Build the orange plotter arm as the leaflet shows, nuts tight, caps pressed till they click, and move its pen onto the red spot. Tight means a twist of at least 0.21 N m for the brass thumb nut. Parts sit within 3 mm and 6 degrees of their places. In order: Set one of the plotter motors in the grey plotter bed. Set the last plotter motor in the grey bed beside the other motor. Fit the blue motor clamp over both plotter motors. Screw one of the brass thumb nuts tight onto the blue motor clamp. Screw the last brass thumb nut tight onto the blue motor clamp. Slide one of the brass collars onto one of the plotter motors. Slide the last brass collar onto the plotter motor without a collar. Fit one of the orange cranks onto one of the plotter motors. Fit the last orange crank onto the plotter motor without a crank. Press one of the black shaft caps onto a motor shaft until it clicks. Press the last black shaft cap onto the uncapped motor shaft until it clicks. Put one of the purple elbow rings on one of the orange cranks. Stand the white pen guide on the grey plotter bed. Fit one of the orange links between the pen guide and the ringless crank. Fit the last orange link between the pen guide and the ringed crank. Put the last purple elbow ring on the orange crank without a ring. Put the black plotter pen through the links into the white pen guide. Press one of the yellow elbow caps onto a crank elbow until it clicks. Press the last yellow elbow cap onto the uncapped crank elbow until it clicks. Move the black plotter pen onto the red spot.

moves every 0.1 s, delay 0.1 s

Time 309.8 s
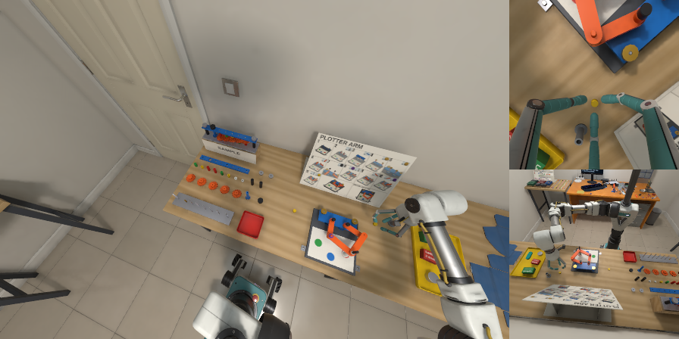C560 R643704295498600500502500600030t500479699i518510699m482511699e624642205

hold
hold
hold
hold
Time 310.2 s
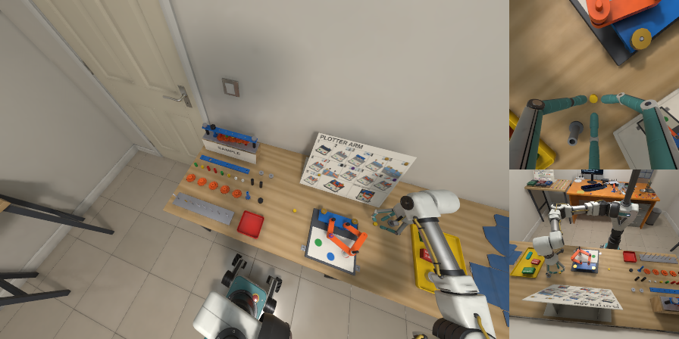C560 R646709298500600500497500600030t500479699i518510699m482511699e624643208

hold
R499508499
R499518499500499500500
R499524499
R499522500
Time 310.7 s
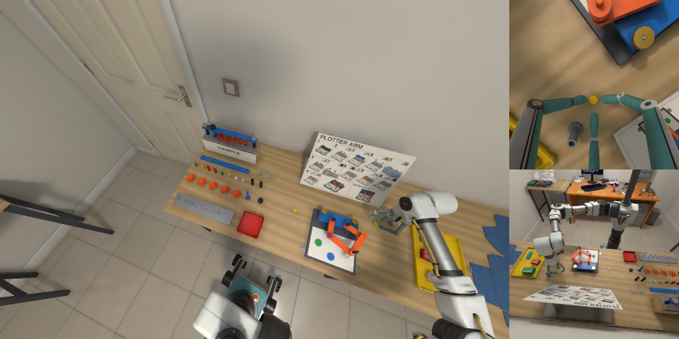C560 R646711298500600500497500600030t500479699i518510699m482511699e624644208

R499514499
hold
hold
hold
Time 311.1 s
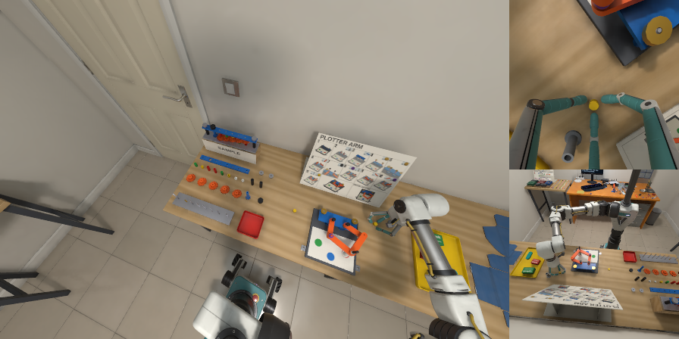C560 R646718297500600500496500600030t500479699i518510699m482511699e624646207

hold
Rt500505500i496498500m503498500
hold
Rt500505500m503498500
Rt500505500i496498500m504498500
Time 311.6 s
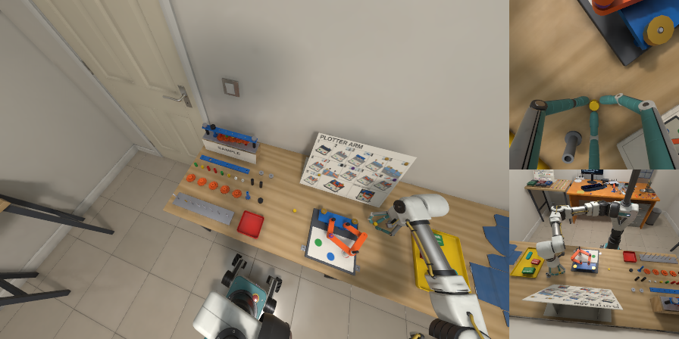C560 R646718297500600500496500600022t500484699i515509699m485509699e624646207

Rt500505500
Rt500505500i496498500m503498500
Rt500501500i499499500m501499500
Rt500505498i492495497m508495497
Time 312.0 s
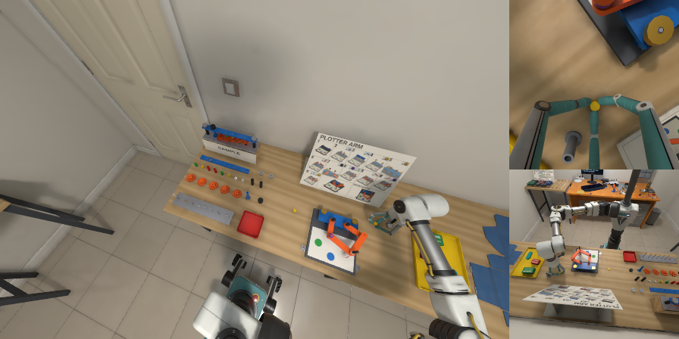C560 R646718297500600500496500600016t500488700i513508700m487508700e624646207

Rt500510495i486492494m514491494
Rt500513495i483490493m518490493
Ri483491493
hold
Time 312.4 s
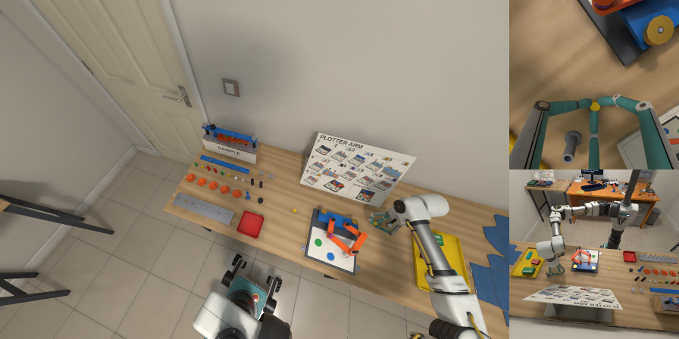C560 R646718297500600500496500600013t500490698i512506699m488507699e624646207

Ri483492493
Rm517490493
hold
hold
R497487499
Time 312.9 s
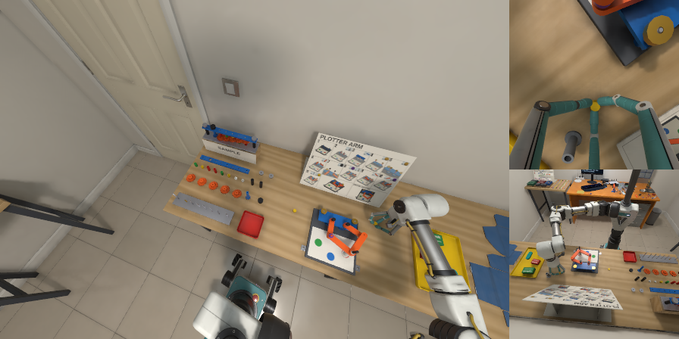C560 R646718297500600500496500600012t500490698i512506699m488507699e624646207

R494474497500498500500
R486458494501496500500
R478448489501493500500e500484490
R465444482500491500500t500510497i483493494e500482483
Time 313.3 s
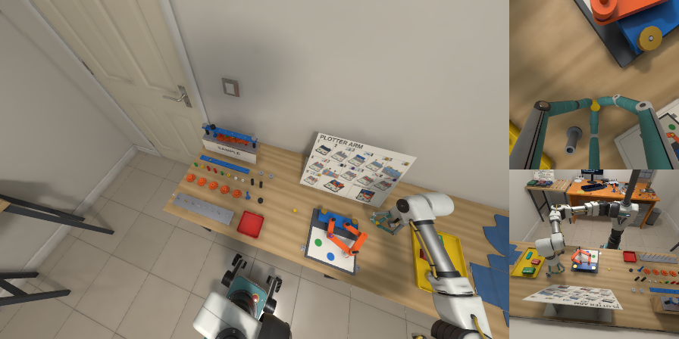C560 R645711297500600500494500600012t500490698i512506699m488507699e624644206

R455445476500490500500e500483478
R449455473499489500500e500487476
R450465473499489500500e500491478
R457476477499491500500
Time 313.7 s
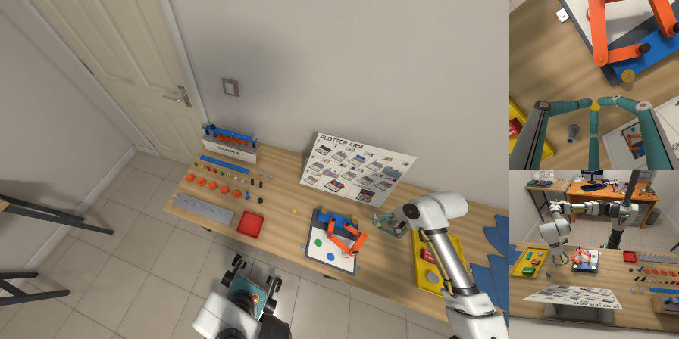C560 R632694290500600501484499599013t500490699i511507699m488507699e624639199

R467483482499493500500
R479489489
R489494494
R495498498500499501500i483493493m518491492
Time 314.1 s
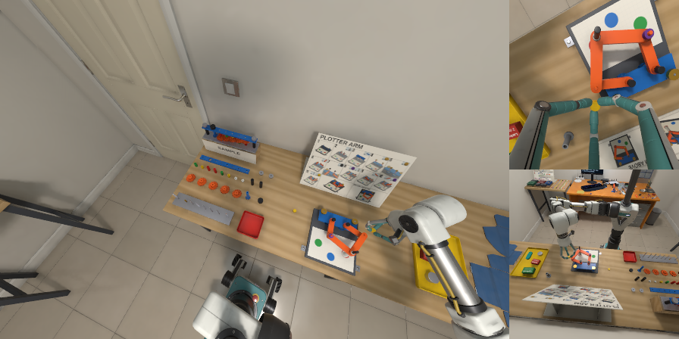C560 R621688284501600501475500597012t500490699i511507699m488507699e624637194

hold
hold
Rm518492493
R497500498
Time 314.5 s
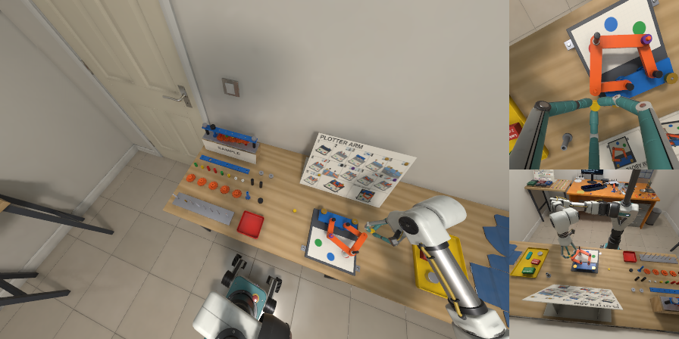C560 R620688283500600501474500597012t500490699i511507699m488507699e624637194

R494504495
R491508493
R489511492
R490512493499500501500
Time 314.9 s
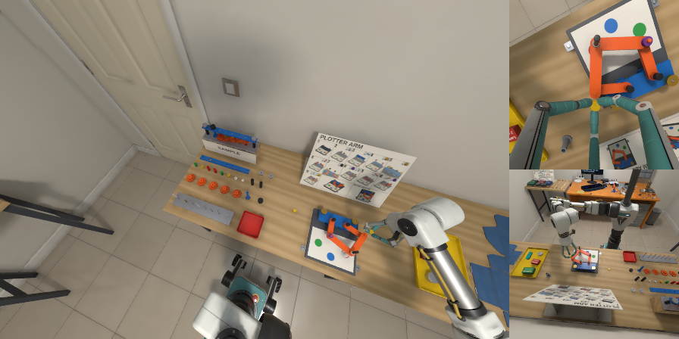C560 R619689282500600501474500597012t500490698i511507699m488507699e624638192

R493511495
R496508497i482494493
R498505499500500500500
hold
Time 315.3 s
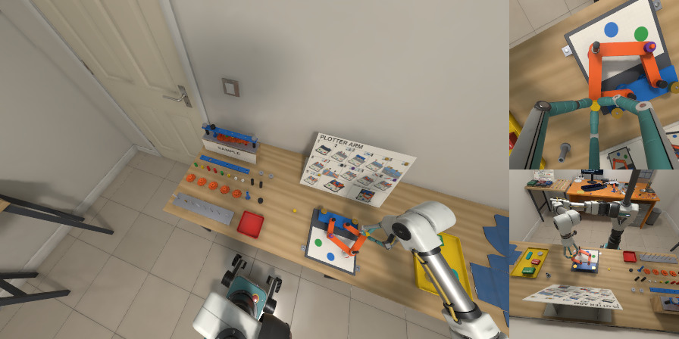C560 R617693281499600500474500597012t500490698i511507699m488507699e625639191

hold
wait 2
R499499499
R499501499
R499503499
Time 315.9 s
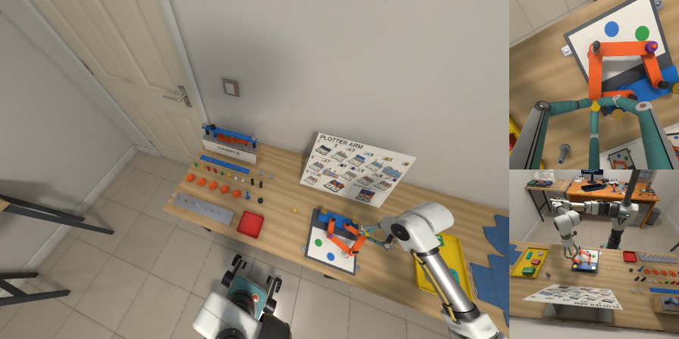C560 R617694281499600500474500597012t500490698i511507699m488507699e625640191

R499505499
R499505500
R499505500
R499504500
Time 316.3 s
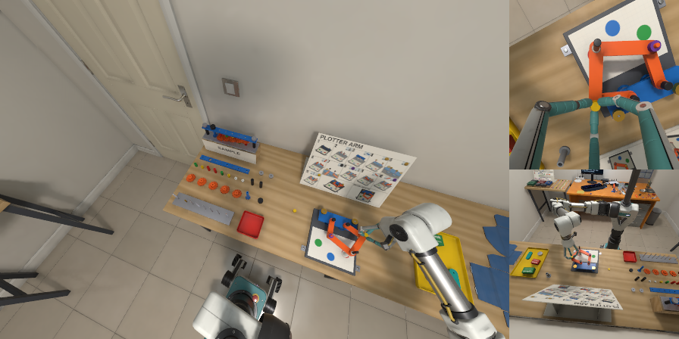C560 R617696280499600500474500597012t500490698i511507699m488507699e625640190

hold
R498501499t500509497m519493493
hold
hold
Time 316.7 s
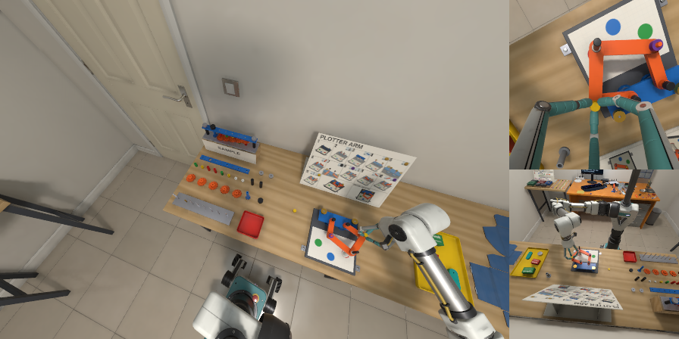C560 R617697281499600500474500597012t500490699i511507698m488507699e625641190

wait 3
Rt500505499i491497497m510496497
R498499500t500499500i500500501m500500501
Ri501500500m499500500
Rt500499500i501501500m499501500
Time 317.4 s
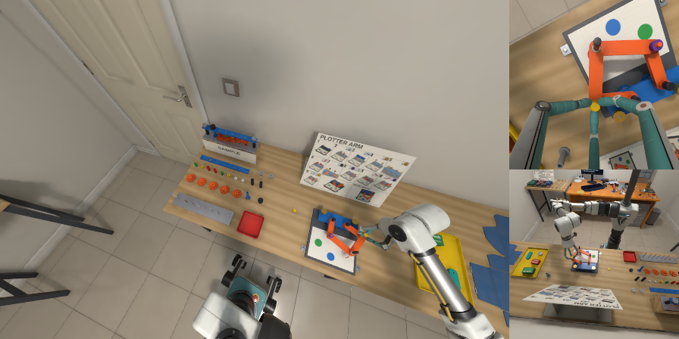C560 R617697281499600500474500597014t500489699i511507699m487508699e625641190

Rt500498499i502501499m499501499
Rt500497500i502502500m498502500
Rt500492500i506503500m495503500
Ri507504501m496502500
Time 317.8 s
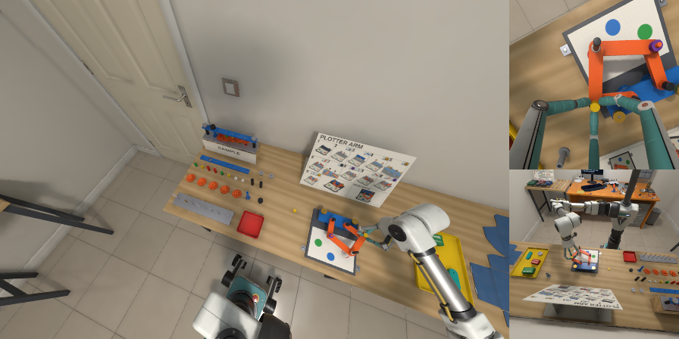C560 R617697280499600500474500597019t500486698i513508698m485509699e625641190

Ri507504501m499501500
R498492500t500499501i503501501
R496482501i499499501
R485475507500499499500e498487510
